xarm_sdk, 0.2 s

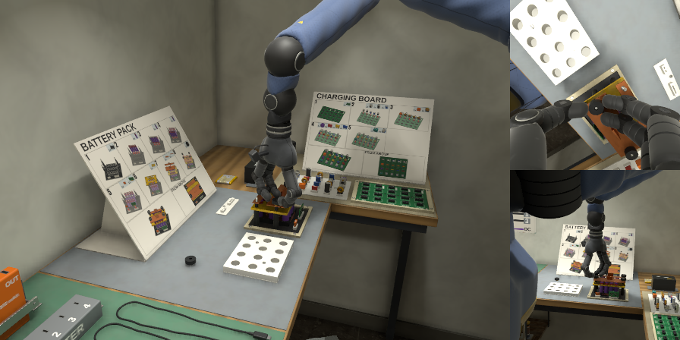R 674 -291 885, 0 -4 -100, 78 -63 3, 19, tips 0 -22 159, 15 20 160, -15 20 161. Base. Camera 459 615 1320, 27 -90 -35, -96 -30 1
arm.set_servo_cartesian([674.1, -291.0, 884.6, 178.4, 1.8, 51.2])
arm.set_gripper_position(107)
arm.move_thumb(0.0, -21.7, 158.7)
arm.move_index(15.2, 20.0, 160.0)
arm.move_middle(-15.2, 19.8, 160.6)
base.move(0.0, 0.0, 0.0)

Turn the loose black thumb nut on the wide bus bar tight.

arm.set_servo_cartesian([674.3, -291.2, 885.2, 178.0, 1.7, 49.2])
arm.set_gripper_position(65)
arm.move_thumb(0.0, -15.7, 158.7)
arm.move_index(15.2, 15.0, 160.0)
arm.move_middle(-15.2, 13.8, 159.6)
base.move(0.0, 0.1, 0.0)
